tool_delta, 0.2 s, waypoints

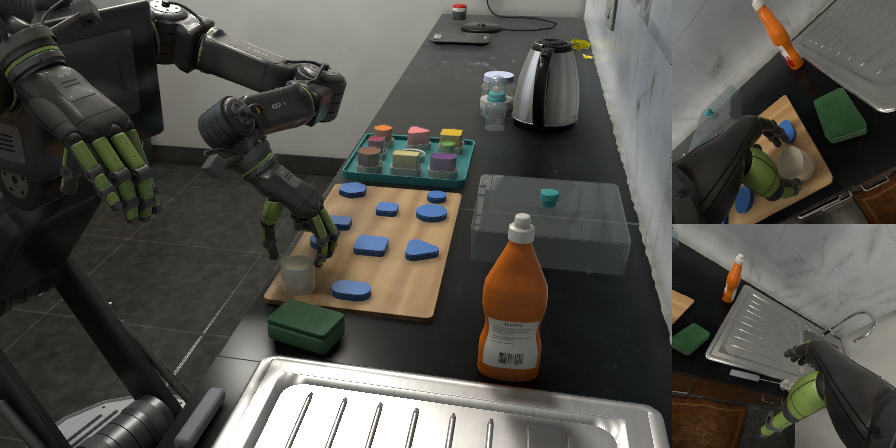R -247 312 735, 0 100 0, 87 0 -50, 96, tips 15 -12 123, 21 106 124, 4 106 125, -13 107 122, -28 104 102. L -67 534 1014, 0 100 0, -97 0 24, 57, tips 15 -11 124, 24 -83 125, 6 -83 126, -10 -40 65, -22 -39 60. Base. Camera 602, -1 43 90, 100 1 0

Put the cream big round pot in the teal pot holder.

R500500500500500500500t500500500 L499500514500500500501t500499500i500500500m500500500r500500499l500500500 B500500500
